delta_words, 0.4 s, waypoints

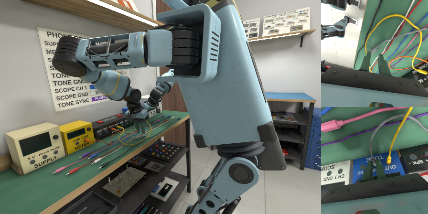R -141 296 1067, -51 79 34, -55 0 -84, 11. L -126 296 773, 10 97 22, -91 0 42, 22. Base. Camera 1143, -1 22 98, 100 6 0

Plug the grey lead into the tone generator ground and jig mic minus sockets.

R left 12 up 1 away 7 tipaway 1 tipleft 2 close 11 L left 1 down 2 away 1 tipaway 4 cw 13 tipright 3 close 3 B500500500
